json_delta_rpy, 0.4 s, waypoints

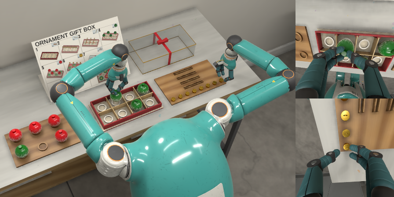R 373 -501 50, 2 0 -100, 100 -1 2, 23, tips 0 -21 145, 12 20 146, -12 19 146. L 484 35 105, -1 9 -100, 0 -100 -9, 4, tips 0 12 145, 12 -10 147, -12 -8 146. Base. Camera -585 524 1543, 53 -33 -79, -47 -88 5

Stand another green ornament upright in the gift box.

{"right": {"position": {"x": 0.0, "y": -0.4, "z": -0.5}, "thumb": {"thumb_x": 0.0, "thumb_y": -0.1, "thumb_z": 0.0}, "index": {"index_x": 0.0, "index_y": -0.2, "index_z": -0.1}, "middle": {"middle_x": 0.0, "middle_y": 0.9, "middle_z": 0.0}}, "left": {"position": {"x": 0.5, "y": -0.4, "z": -23.0}, "rotation": {"roll": 1.0, "pitch": 0.0, "yaw": 0.0}, "grip": 0.00, "thumb": {"thumb_x": 0.0, "thumb_y": -8.8, "thumb_z": -3.9}, "index": {"index_x": 0.0, "index_y": 7.7, "index_z": -3.1}, "middle": {"middle_x": 0.0, "middle_y": 6.7, "middle_z": -3.3}}, "base": {"forward": -0.1, "left": 0.1, "turn_left": 0.0}}
